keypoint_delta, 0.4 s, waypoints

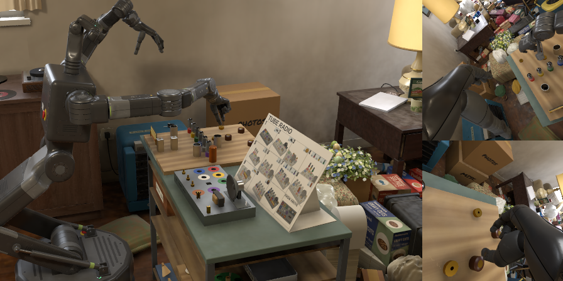R 54 911 2380, 28 95 -10, 30 1 95, 21, tips 15 22 125, 15 72 126, 6 44 75, -10 40 66, -21 39 60. L -275 603 2438, 0 100 0, -93 0 -36, 96, tips 15 12 123, 21 -106 124, 4 -106 125, -13 -107 122, -28 -104 102. Base. Camera 1006, 0 39 92, 100 -1 0

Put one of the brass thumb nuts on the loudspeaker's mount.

R488529572521494500514494511t500500500i500500500m499500500r500500500l500500500 L500500500501499500501499500 B500500500
